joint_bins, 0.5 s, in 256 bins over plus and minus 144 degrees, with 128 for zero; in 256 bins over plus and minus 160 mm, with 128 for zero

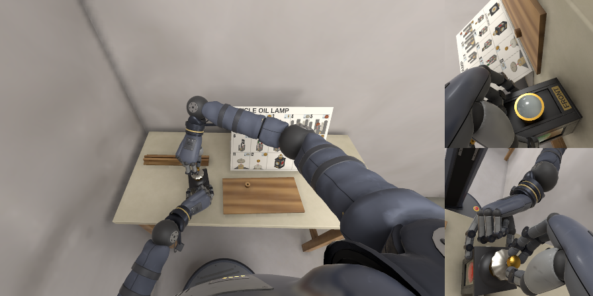R joints 65 12 -72 69 100 -95 -94, 474 1 172, 0 0 -100, -85 52 0, 11, tips 15 32 124, 24 58 125, 6 57 126, -10 43 56, -22 42 51. L joints -13 12 -31 110 24 -26 -95, 438 4 75, 89 -3 -45, 4 100 0, 45, tips 15 -7 125, 15 -89 126, 6 -44 64, -10 -41 57, -22 -41 52. Torso joints 842. Camera 125 -17 708, 61 -14 -78, -22 -97 0

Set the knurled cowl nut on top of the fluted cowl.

127 128 128 129 127 129 127 0 128 128 128 128 128 128 128 128 128 128 128 128 128 128 128 128 128 128 128 128 128 128 79 128 128 128 128 128 128 128 128 128 128 128 128 128 128 128 128
